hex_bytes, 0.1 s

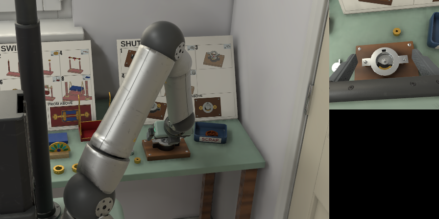R 45 936 1487, -15 70 70, 98 0 21, 104. Camera 995, 2 49 87, 100 -4 0

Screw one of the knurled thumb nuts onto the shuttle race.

83A8027E586E7C17920E5
